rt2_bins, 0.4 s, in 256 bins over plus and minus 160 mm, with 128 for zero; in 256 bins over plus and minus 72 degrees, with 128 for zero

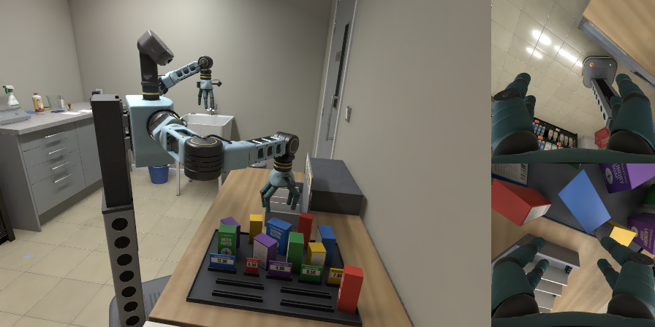R 396 -423 987, -1 0 -100, -99 17 1, 75, tips 19 -46 131, 19 45 131, -19 45 131, -19 -45 131. L 381 359 1221, 0 0 -100, 0 -100 0, 112, tips 19 66 131, 19 -66 131, -19 -66 131, -19 66 131. Base. Camera -73 -1109 1431, 41 85 -34, 90 -42 4

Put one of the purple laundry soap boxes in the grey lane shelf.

0 98 100 130 128 128 201 83 128 128 128 128 128 128 128 128 128 128 128 128 128 128 128 128 128 128 0 128 128 128 128 128 128 128 128 128 128 128 128 128 128 128
